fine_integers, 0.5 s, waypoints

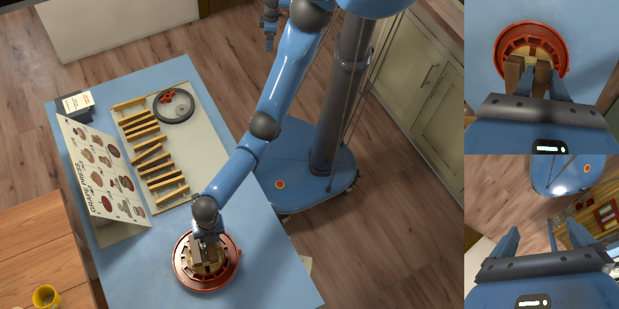R 176 -215 889, 0 0 -100, 0 100 0, 94. L 342 680 913, 0 0 -100, -96 -29 0, 34. Base. Camera 207 1213 2355, 5 -51 -86, -100 -7 -2
17613,-21494,88898,-9,-31412,3,9400,34223,67977,91261,25191,-18764,48,3377,0,0,0

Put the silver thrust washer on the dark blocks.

17614,-21498,88899,-8,-31413,0,9400,34956,65710,97538,24853,-19457,10,6677,-14,4,-1
